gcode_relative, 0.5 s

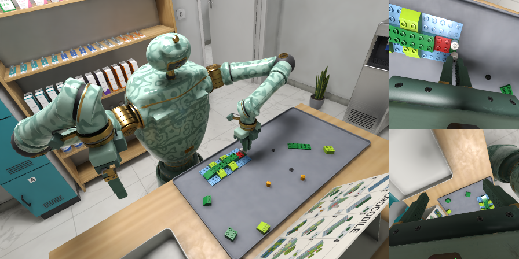R 440 -365 1152, -1 -1 -100, -96 29 0, 110. L 405 148 862, -1 0 -100, 7 100 -1, 8. Base. Camera 855 -390 1542, -66 42 -62, 61 78 -13

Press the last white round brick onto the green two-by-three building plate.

T2 G91 G1 X-5.1 Y-3.7 Z-5.9 A0.0 B0.0 C0.0 S0.1
